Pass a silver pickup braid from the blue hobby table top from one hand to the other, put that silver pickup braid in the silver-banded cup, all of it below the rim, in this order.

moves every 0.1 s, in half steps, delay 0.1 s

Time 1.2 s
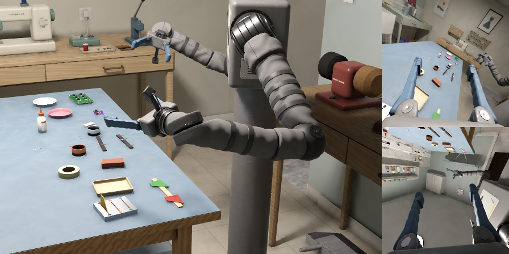C521 R467635788488507401594533491124e551663845 L462633621435507576570468563124e582647598

hold
Re506488515
Re515468536
Re523450554
Re525438562
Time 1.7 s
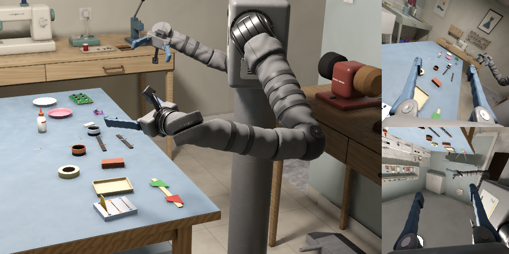C521 R467635788488507401594533491124e552661847 L462633621435507576570468563124e582647598

Re523430564
Re519426563
Re514422560
Re511420557
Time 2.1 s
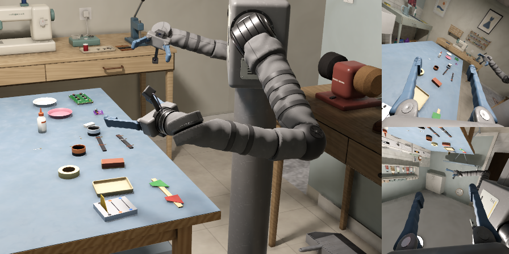C521 R467635788488507401594533491124e556650858 L462633621435507576570468563124e582647598

Re506418552
Re503416549
Re498414546
Re494412543
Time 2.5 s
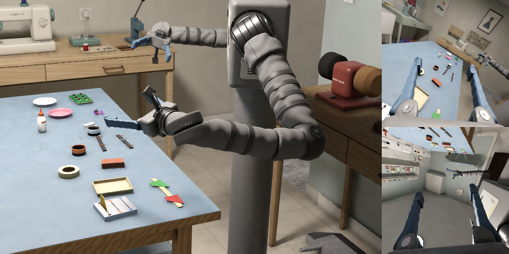C521 R467635788488507401594533491124e557633869 L462633621435507576570468563124e582647598

Re490410537
Re485412532
Re482414529
Re481416523
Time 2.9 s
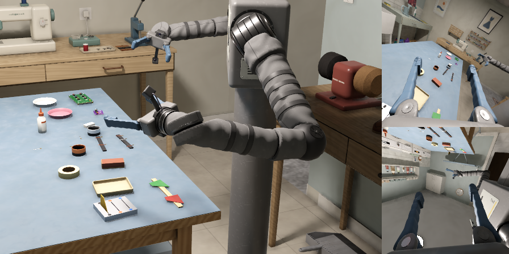C521 R467635788488507401594533491124e555622873 L462633621435507576570468563124e582647598

Re477422518
Re478430513
Re480442509
Re483452506
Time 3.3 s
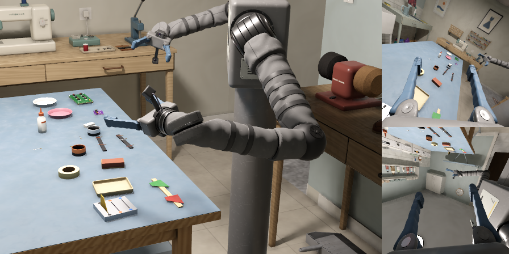C521 R467635788488507401594533491124e552609877 L462633621435507576570468563124e582647598

Re486464503
hold
Re492480502
hold
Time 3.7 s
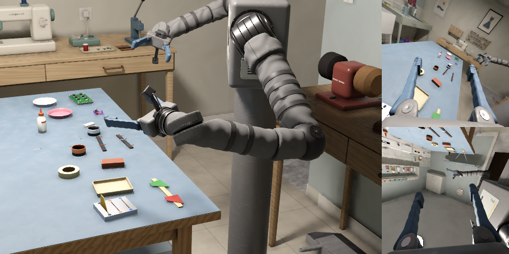C521 R467635788488507401594533491124e549602877 L462633621435507576570468563124e582647598

hold
Re496488501
hold
hold
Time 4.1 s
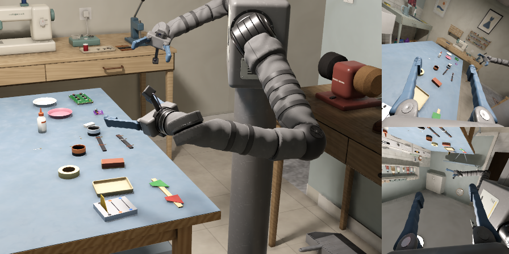C521 R467635788488507401594533491124e549600878 L462633621435507576570468563124e582647598

hold
Re496492501
hold
R500500500500500500460
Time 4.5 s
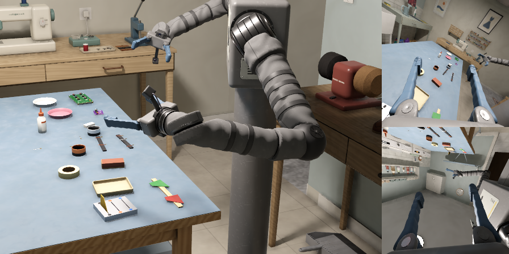C521 R467635788488507401594532491124e548599878 L462633621435507576570468563124e582647598

R492504492503504505460
R482508477509508510460
R462516451517514521500
R444522427528522530500
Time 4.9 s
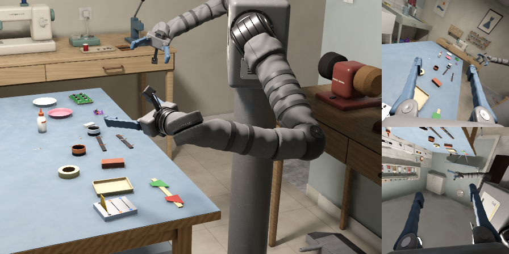C521 R464636785484510402592538489106e547599878 L462633621435507576570468563124e582647598

R427530406536530541460e466526494
R416532397540536548460e451532491
R428524412532532542460
R449514440523524529460
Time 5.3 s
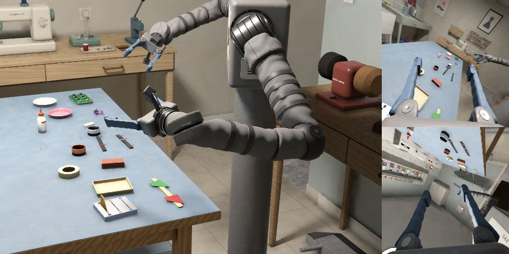C521 R454641770467522408580559485084e542603877 L462633621435507576570468563124e582647598

R469508464515516519500
R478506474511510514460
R480506476509508512460
R480506478509508510460
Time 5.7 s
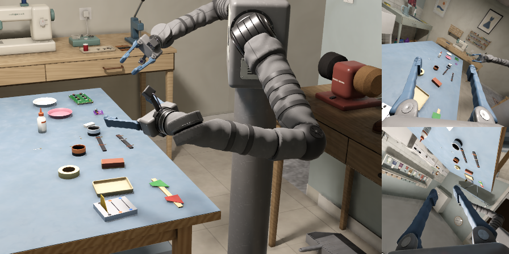C521 R448642764456526414571569484044e536606875 L462633621435507576570468563124e582647598

R482508477509508510460
R480506478509508510500
R481506474509508510467
R482506476509508510500
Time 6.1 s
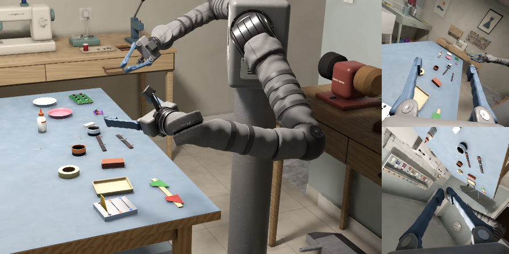C521 R444644759450527418565575485000e529604874 L462633621435507576570468563124e582647598

R479506472509508512500
R475508471512510516500
R469512466516512517500
R467516465519514518500
